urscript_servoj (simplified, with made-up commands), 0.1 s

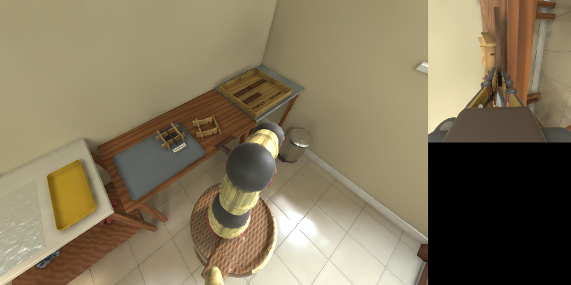R joints 88 13 96 68 109 72 -87, 296 -400 30, 91 -29 -29, -28 8 -96, 9. Torso joints 234. Base. Camera 12 125 965, 32 -47 -82, -83 -56 0
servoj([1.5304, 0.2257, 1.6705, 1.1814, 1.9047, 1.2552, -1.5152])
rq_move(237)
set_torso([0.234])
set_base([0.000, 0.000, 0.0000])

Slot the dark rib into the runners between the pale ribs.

servoj([1.4419, -0.0067, 1.5843, 1.4036, 1.9263, 1.0321, -1.3986])
rq_move(252)
set_base([0.000, 0.000, -0.0001])
